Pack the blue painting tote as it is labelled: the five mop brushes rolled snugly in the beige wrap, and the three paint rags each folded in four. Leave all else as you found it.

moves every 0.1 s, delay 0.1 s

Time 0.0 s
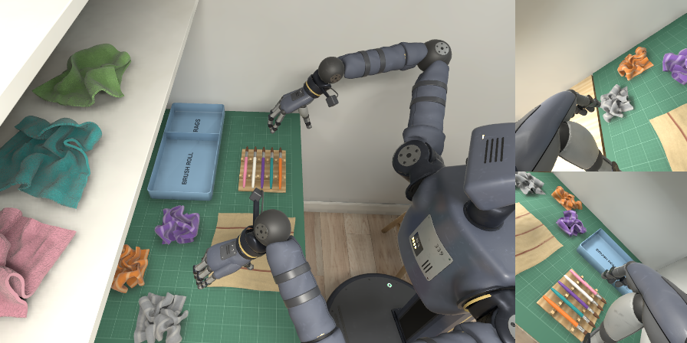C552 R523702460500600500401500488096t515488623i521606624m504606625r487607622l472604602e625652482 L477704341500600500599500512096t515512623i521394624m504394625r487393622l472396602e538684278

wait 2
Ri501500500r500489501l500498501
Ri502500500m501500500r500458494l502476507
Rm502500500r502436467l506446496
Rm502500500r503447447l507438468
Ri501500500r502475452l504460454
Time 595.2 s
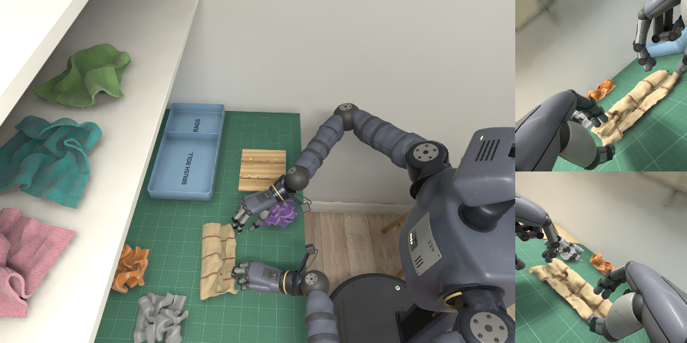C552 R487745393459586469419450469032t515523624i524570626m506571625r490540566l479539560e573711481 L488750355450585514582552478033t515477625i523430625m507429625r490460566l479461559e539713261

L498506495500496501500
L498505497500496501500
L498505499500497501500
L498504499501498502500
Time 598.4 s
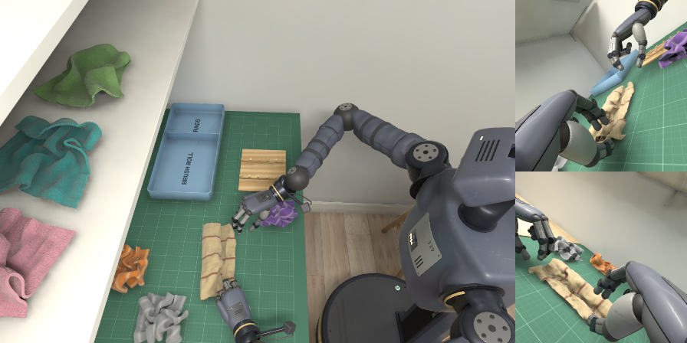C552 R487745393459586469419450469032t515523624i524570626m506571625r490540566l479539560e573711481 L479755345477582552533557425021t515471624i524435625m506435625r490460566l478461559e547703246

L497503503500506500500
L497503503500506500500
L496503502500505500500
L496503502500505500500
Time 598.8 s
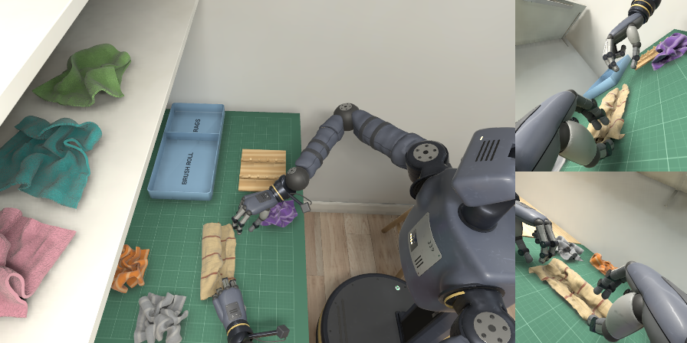C552 R487745393459586469419450469032t515523624i524570626m506571625r490540566l479539560e573711481 L477756346481582554527557423022t515471624i524435625m506434625r490460566l478461559e545704250

L497503503500506500500
hold
hold
hold
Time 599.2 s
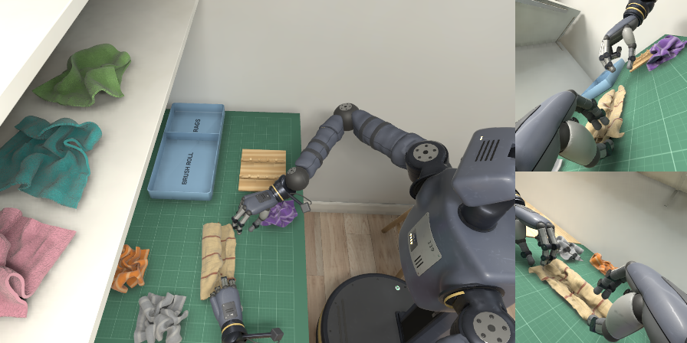C552 R487745393459586469419450469032t515523624i524570626m506571625r490540566l479539560e573711481 L476757347485582555522557421022t515471624i524435625m506434625r490460566l478461559e543705253

L499500500
L497500502
L497500503
L497500502
L498500502
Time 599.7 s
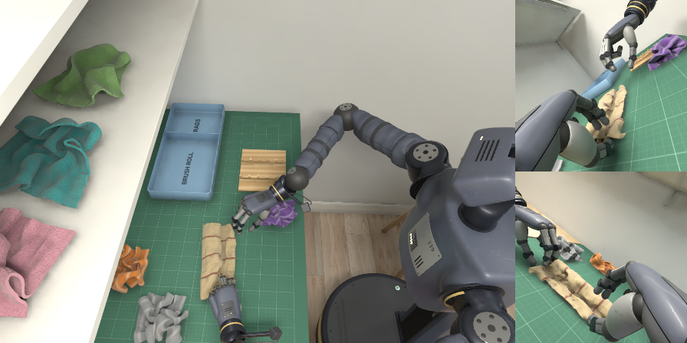C552 R487745393459586469419450469032t515523624i524570626m506571625r490540566l479539560e573711481 L475757348485582555522557421022t515471624i524435625m506434625r490460566l478461559e542705254

L498500503
L499500503
L500500503
L500500503
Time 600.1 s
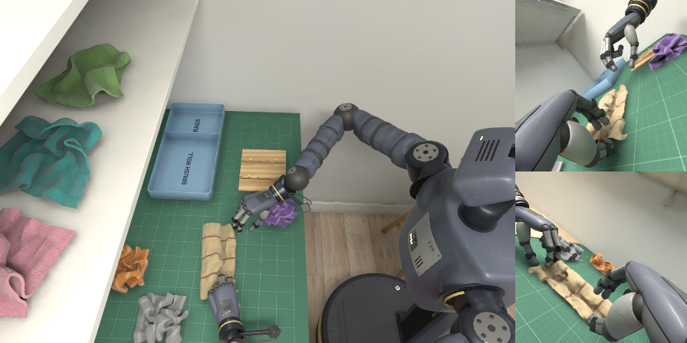C552 R487745393459586469419450469032t515523624i524570626m506571625r490540566l479539560e573711481 L475757349485582555522557421022t515471624i524435625m506434625r490460566l478461559e541705255

L500500503
L500500502
L500500502
L501500503
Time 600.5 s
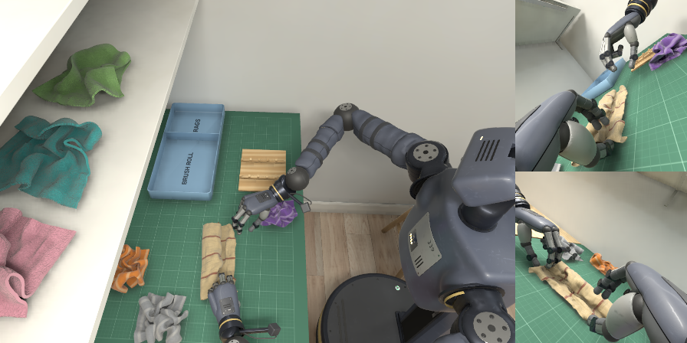C552 R487745393459586469419450469032t515523624i524570626m506571625r490540566l479539560e573711481 L475757350485582555522557421022t515471624i524435625m506434625r490460566l478461559e541705255

L500500503
L500500503
L500500503
L501500503
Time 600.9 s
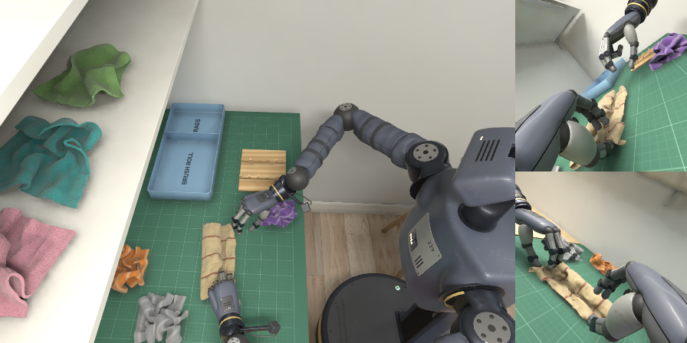C552 R487745393459586469419450469032t515523624i524570626m506571625r490540566l479539560e573711481 L475757351485582555522557421022t515471624i524435625m506434625r490460566l478461559e540705256

L501500503
L500500503
L500500503
hold
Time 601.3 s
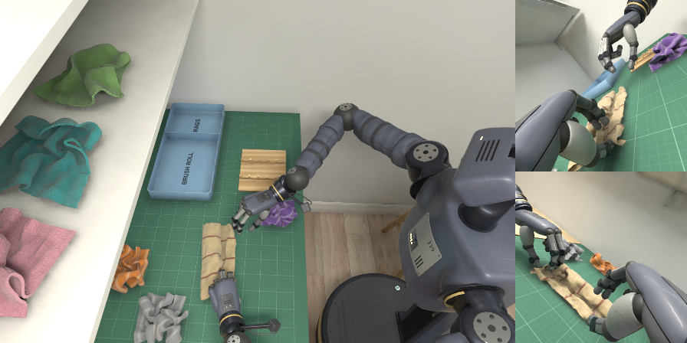C552 R487745393459586469419450469032t515523624i524570626m506571625r490540566l479539560e573711481 L475757353485582555522557421022t515471624i524435625m506434625r490460566l478461559e540706257

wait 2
L500499499
L500499498
L500500497
L500500497
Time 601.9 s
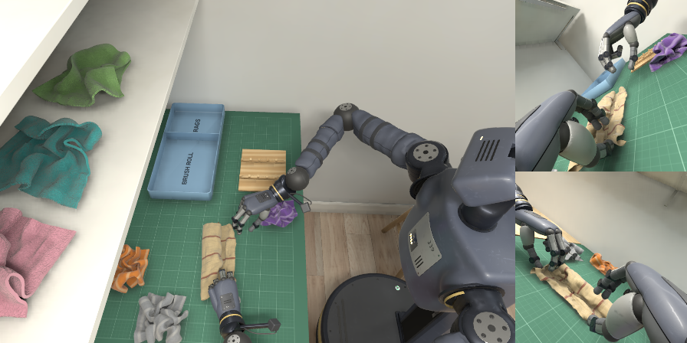C552 R487745393459586469419450469032t515523624i524570626m506571625r490540566l479539560e573711481 L475757353485582555522557421022t515471624i524435625m506434625r490460566l478461559e540706257

L499500497
L499499497
L500499497
L500500497
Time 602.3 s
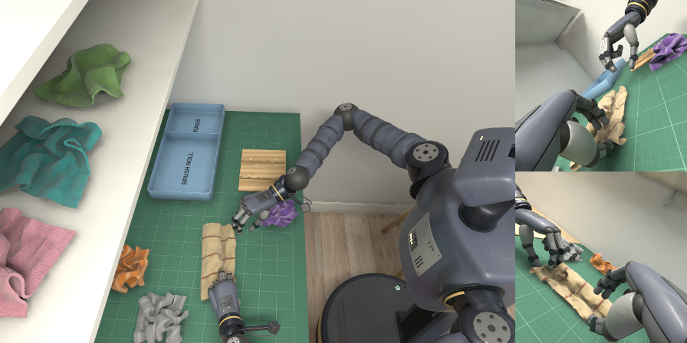C552 R487745393459586469419450469032t515523624i524570626m506571625r490540566l479539560e573711481 L475757351485582555522557421022t515471624i524435625m506434625r490460566l478461559e540705256

L498500498
L497500499
L497500499
L497500499
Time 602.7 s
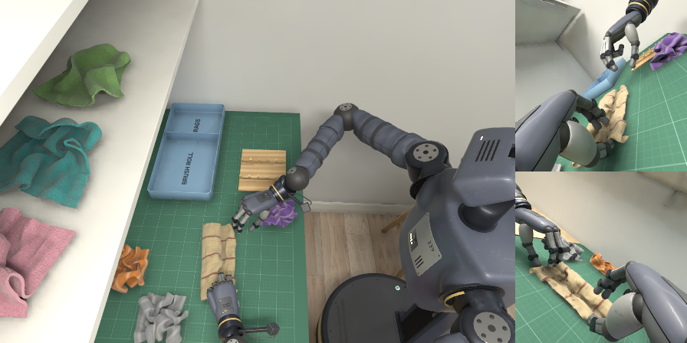C552 R487745393459586469419450469032t515523624i524570626m506571625r490540566l479539560e573711481 L474757350485582555522557421022t515471624i524435625m506434625r490460566l478461559e540705256

L497500499
hold
L498500500
L499500500
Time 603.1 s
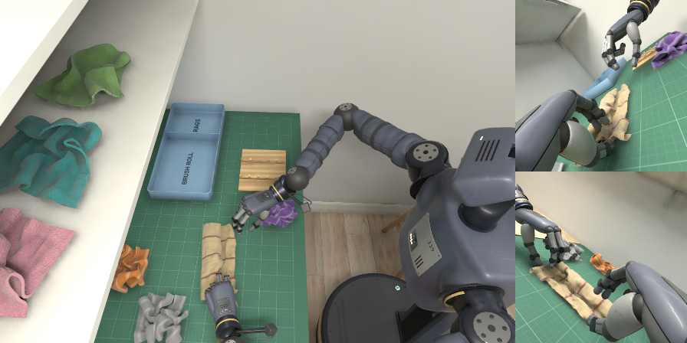C552 R487745393459586469419450469032t515523624i524570626m506571625r490540566l479539560e573711481 L473757350485582555522557421022t515471624i524435625m506434625r490460566l478461559e540706257

hold
hold
L502499500496503499500t500503500i500498500m500498500
L503498501492506499500t500505500i500495500m500495500
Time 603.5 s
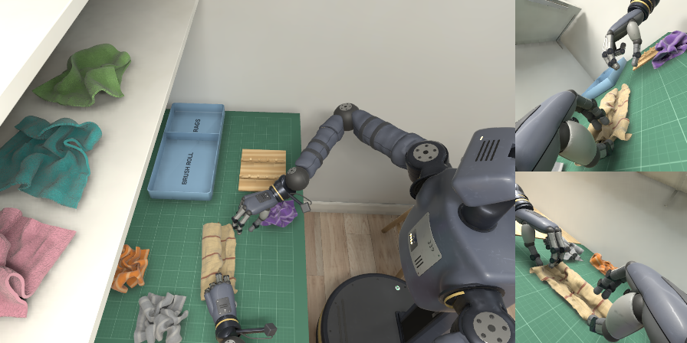C552 R487745393459586469419450469032t515523624i524570626m506571625r490540566l479539560e573711481 L473757350485582555522557421022t515471624i524435625m506434625r490460566l478461559e540706257

L504497502491507499500
L504498502491507498500t500504500i500496500m500496500
L504497501491507498500t500504500i500496500m500497500
L504497501490507498500t500505500i500496500m500496500
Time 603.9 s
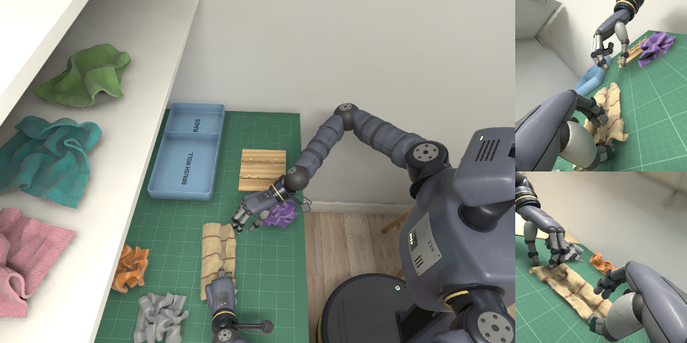C552 R487745393459586469419450469032t515523624i524570626m506571625r490540566l479539560e573711481 L474757350492589545514545412032t515477624i524429625m506429625r490460566l478461559e537698261

L504498502490507499500t500505500i500496500m500496500
L503498502491506499500i500497500m500496500
L503500502491504498500
L502502503490501499500t500502500i500498500
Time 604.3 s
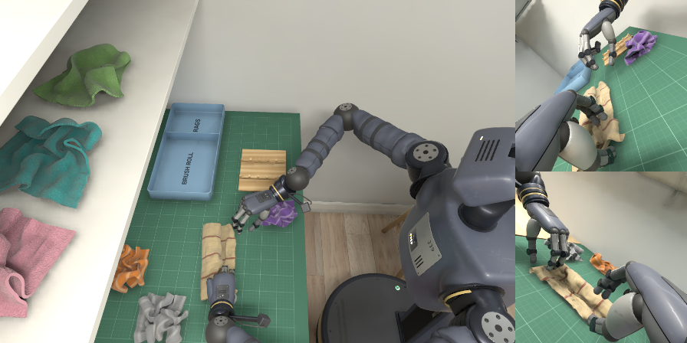C552 R487745393459586469419450469032t515523624i524570626m506571625r490540566l479539560e573711481 L476756350498595532506532406042t515482624i524425625m507425625r490460566l478461559e534691266

L501504504490500500500
L502504504490499499500m500499500
L502504504490499499500
L501503504490499500500t500501500i500499500m500499500
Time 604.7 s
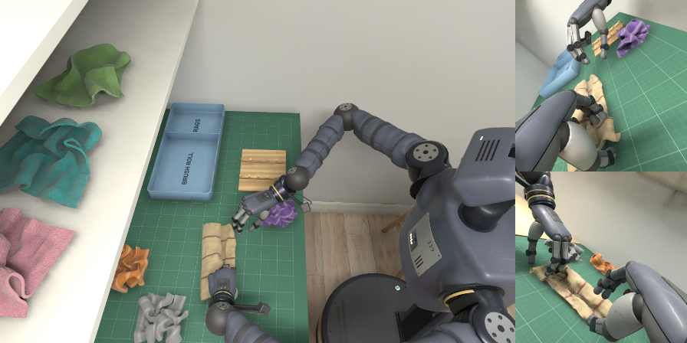C552 R487745393459586469419450469032t515523624i524570626m506571625r490540566l479539560e573711481 L477758351499598518507518402044t515483624i524423625m507423625r490460566l478461559e532684272

L501503504490499500500
L502504504491500499500t500500501
L501502503494500499500t500495500i500502500m500502500r500500499
L500501503498500500500t500497500i500503500m500503500r500500499
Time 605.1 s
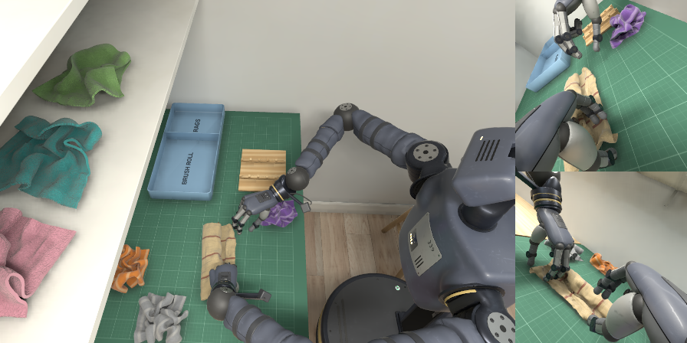C552 R487745393459586469419450469032t515523624i524570626m506571625r490540566l479539560e573711481 L477760353500600504507504400046t515484624i524423625m507423625r490460566l478461559e530678279

L500500502t500497500i500501500m500502500
L500500502501501500500t500494499i500503500m500503499r500500498l501500498
L500499503t500496500i500504500m500505500r500500501l501500500
L500500503t500496500r500500501
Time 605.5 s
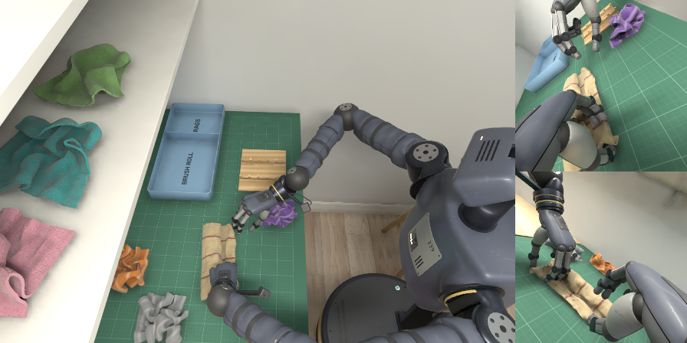C552 R487745393459586469419450469032t515523624i524570626m506571625r490540566l479539560e573711481 L477759353500600504507504400037t515478624i524426625m507426625r490460565l479461558e530678281

L500500503500501500500t500498500i500504500
L500500503t500497500i500504500m500504500
L500500503501501500500t500497500i500504500m500505500
L500500503t500497500i500504500
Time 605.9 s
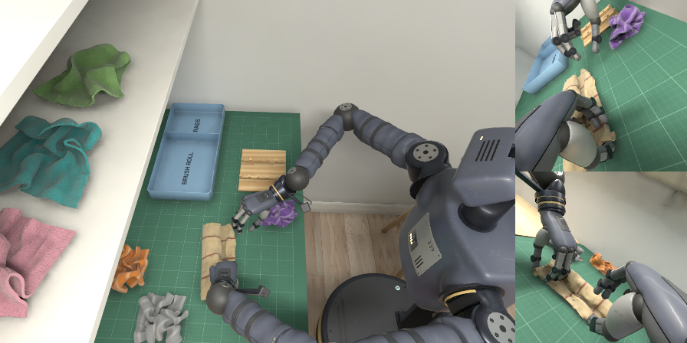C552 R487745393459586469419450469032t515523624i524570626m506571625r490540566l479539560e573711481 L477760355500600504506504400028t515475624i524431625m506431625r490460566l479461559e529678282

L500500502t500497500i500504500m500504500
L500500502t500497500i500504500m500503500
Lt500499500i500501500m500499500
Lt500497499i500502499m500502499r500500499
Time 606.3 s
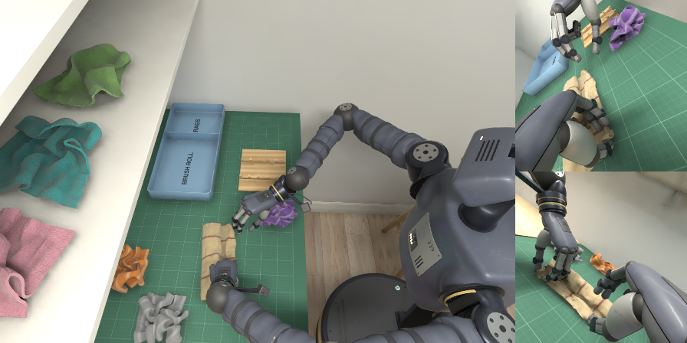C552 R487745393459586469419450469032t515523624i524570626m506571625r490540566l479539560e573711481 L477760356500600505505505400020t515471624i524436625m506436625r490460566l479461559e529679283

Lt500492498i499504499m500504499r500500497l500500498
L500500500500501500500t501490498i499505499m500506499
Lr500500497l501500497
Lt500494499i500503500m500503499r500500497l501500497
Li500502500m500503499r500500497
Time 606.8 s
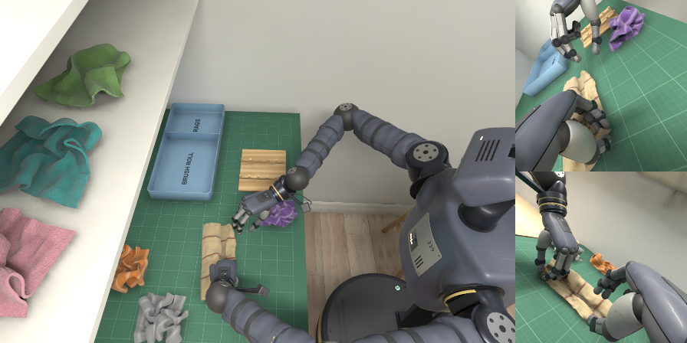C552 R487745393459586469419450469032t515523624i524570626m506571625r490540566l479539560e573711481 L477760356500600505505505400007t516463622i523440624m506441624r490460563l479461557e529679283

Lt499500500m500502500r500500497l500500498
Lt500502501m500500501r500500497l500500498
Lt500504501i500499500r500499498l500499498
Li501499501l500499499
L500499500t500503501r499498501l500499501
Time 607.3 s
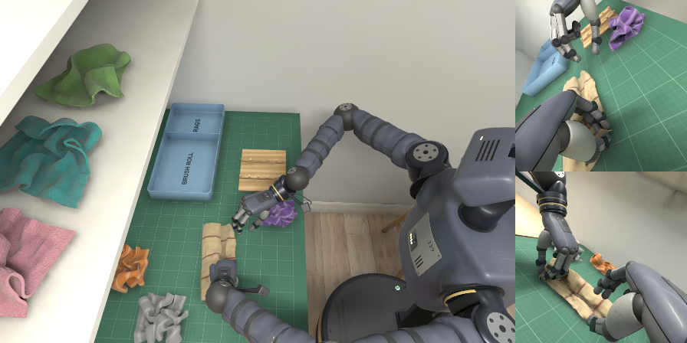C552 R487745393459586469419450469032t515523624i524570626m506571625r490540566l479539560e573711481 L477760356500600505505505400005t516463623i523442624m506442624r491460559l479460553e529679283

Lr499499502l500500502
Lt500502501r500500502
Li500499500m500499501r500500502l501501502
L500500501i499500500r500501506l500501505
Lt500496499i499502499m500501500r500501504l500501503
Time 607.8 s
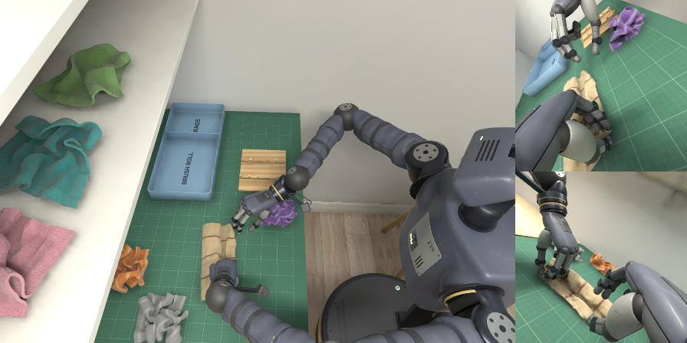C552 R487745393459586469419450469032t515523624i524570626m506571625r490540566l479539560e573711481 L477759356500600505505505400009t515466624i524441625m506442624r490459561l479460555e529679283

L500500502501500500500t501492498i499505499m500504499r500500499l500500499
Lt501491498m499504498r500500497
L500500501
L500500501t500496499i500502499m500502499r500500497l501499498
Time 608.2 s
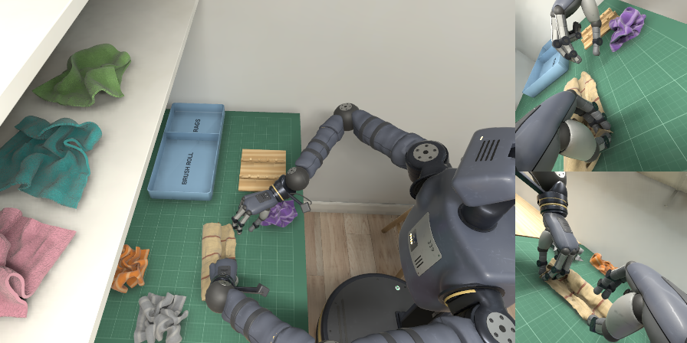C552 R487745393459586469419450469032t515523624i524570626m506571625r490540566l479539560e573711481 L477759357500600505504505400000t516460622i523444624m506445624r490460562l478460556e529680283

Li500503499l501499498
Lr500500497l501499498
Lr500499497l500500498
Lt500496499m500502500l500500498
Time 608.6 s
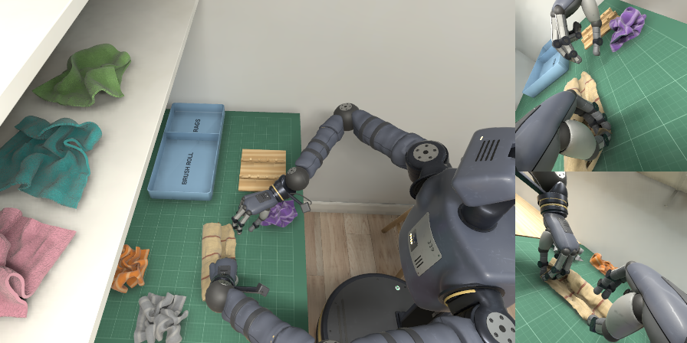C552 R487745393459586469419450469032t515523624i524570626m506571625r490540566l479539560e573711481 L477760357500600505505505400000t516459623i523445624m506445624r490460559l479459554e529680283

Lr500499498
Ll500499498
Li499503499m499503499r500499499
hold
Lt500495498r499499499
Lm500502499r499499499
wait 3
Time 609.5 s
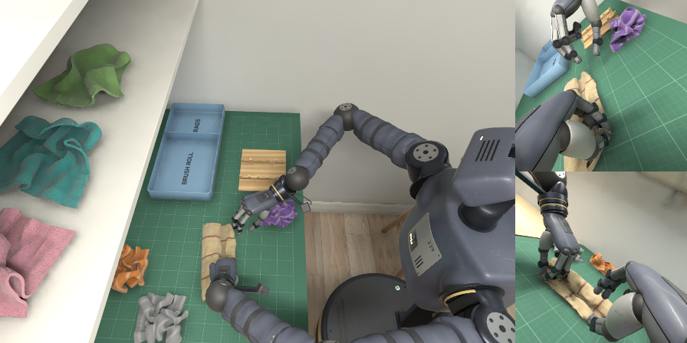C552 R487745393459586469419450469032t515523624i524570626m506571625r490540566l479539560e573711481 L477760357500600505505505400000t516459623i523445624m506446624r490457556l478458551e529680283

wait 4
L500499500
L500498500
L501497500
L501497500
L500497500
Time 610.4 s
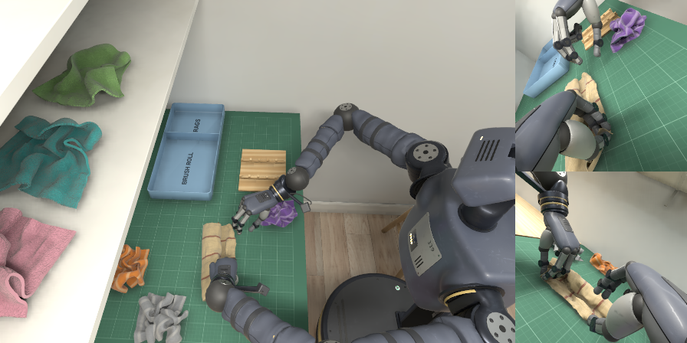C552 R487745393459586469419450469032t515523624i524570626m506571625r490540566l479539560e573711481 L477759357500600505504505400000t516459623i523445624m506446624r490457556l478458551e529679283

L500497500
L500497500
L500497500
L501496500501497501500
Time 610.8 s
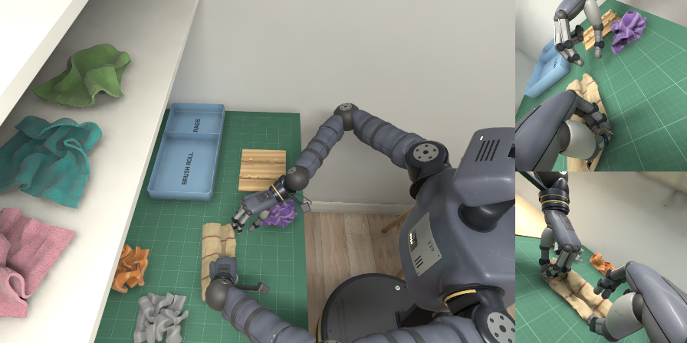C552 R487745393459586469419450469032t515523624i524570626m506571625r490540566l479539560e573711481 L477758357500600505504505400000t516459623i523445624m506446624r490457556l478458551e529678283

L502495499502494501500
L502494498503493500500
L502493499503492500500
L502494500503492501500
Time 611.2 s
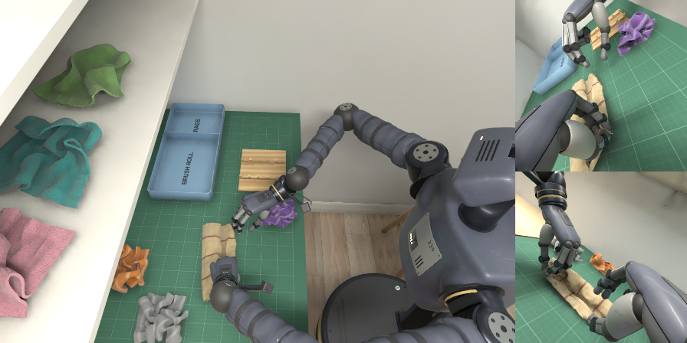C552 R487745393459586469419450469032t515523624i524570626m506571625r490540566l479539560e573711481 L478755357499600509513509401000t516459623i523445624m506446624r490457556l478458551e530676280

L502494500503493501500
L502494499503493500500
L502494498503493500500
hold
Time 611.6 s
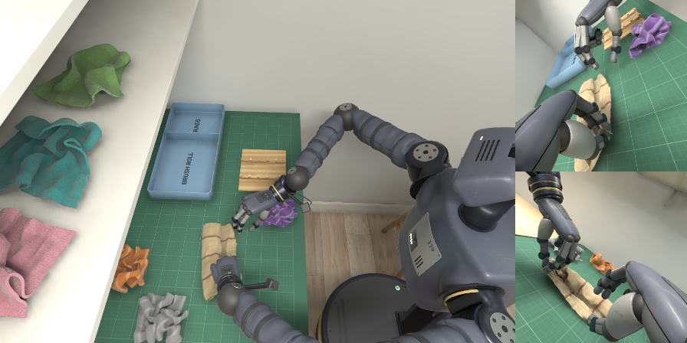C552 R487745393459586469419450469032t515523624i524570626m506571625r490540566l479539560e573711481 L478753357497599513524513404000t515459623i523445624m506446624r490457556l478458551e532673277

L501499500
L499499501500499500500
hold
hold
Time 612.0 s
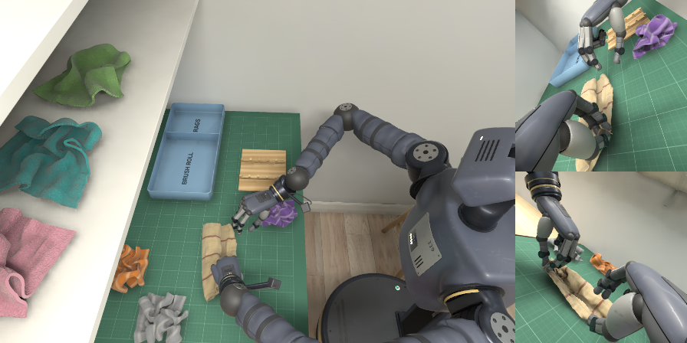C552 R487745393459586469419450469032t515523624i524570626m506571625r490540566l479539560e573711481 L479752357496599514527514405000t515459623i523445624m506446624r490457556l478458551e533671276

R500502497 L500498500500498500500
R500505495500500501500 L500497500501497500500
R499507494500500502500 L500496500501496499500
R499507494500500502500 L499496500501495499500
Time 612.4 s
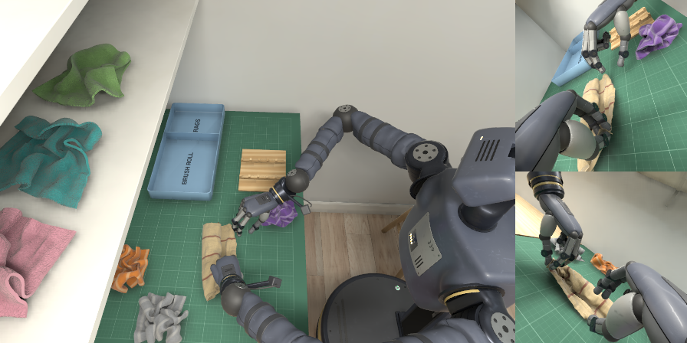C552 R487746391458585469420449468032t515523624i524570626m506571625r490540566l479539560e573712481 L479751357496599514530515406000t515459623i523445624m506446624r490457556l478458551e533670276

R499507494499500502500 L499495501501496499500
R499507494499500502500m500499500 L499495501501496499500
R499507495500499502500 L499495500501495499500
R499506495500499503500 L499496500501496499500
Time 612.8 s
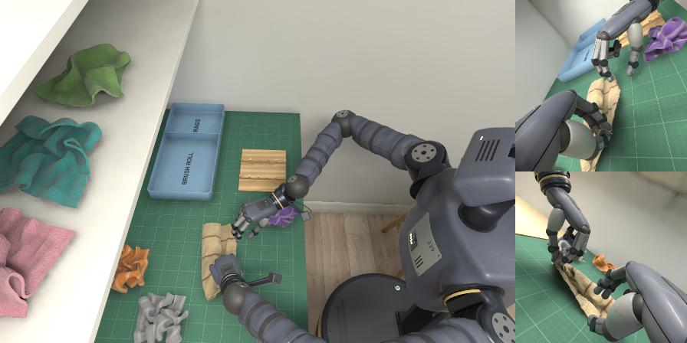C552 R486749389456584468422446469031t515523624i524570626m506570625r490540566l479539560e572716479 L478749357497599516536516408000t515459623i523445624m506446624r490457556l478458551e533668276

R499506494 L500496501501496499500
R499506494500500502500t500501500 L500496501501496499500
R499507494500500502500e499507496 L499495501501495499500
R500507494499500502500e499507496 L499496500501495499500
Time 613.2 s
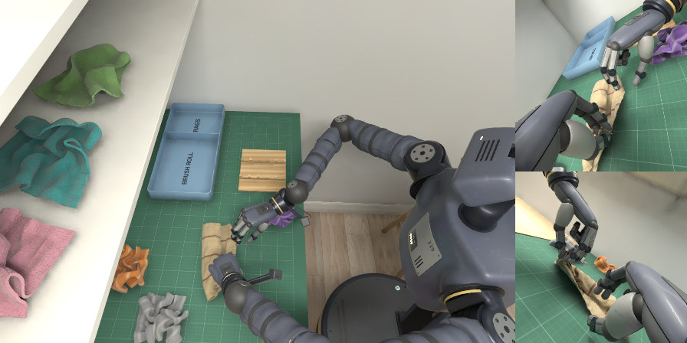C552 R486752386453582468424444468031t515524624i524570626m506570625r490540566l479539560e572720477 L478747357497599517542516411000t515459623i523445624m506446624r490457556l478458551e534666276

R500507494499500502500 L499496500501496499500
R499507495500500502500 L500496500501496499500
hold
R500501499 L500499500
